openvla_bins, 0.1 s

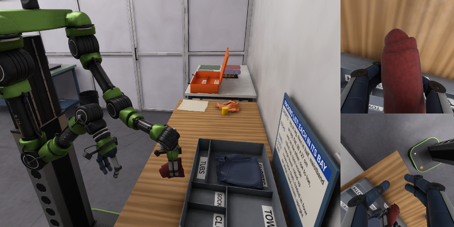R -225 222 841, 5 91 42, -77 -23 59, 30, tips 0 -24 145, 12 23 147, -12 23 146. L 24 281 1064, 11 92 37, 8 -38 92, 27, tips 0 23 146, 12 -21 147, -12 -21 146. Base. Camera 849, -5 -90 -42

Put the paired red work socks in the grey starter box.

128 128 128 128 128 128 61 128 128 128 128 128 128 128 128 128 128 128 128 128 128 128 52 128 128 128 128 128 128 128 128 128 131 130 127
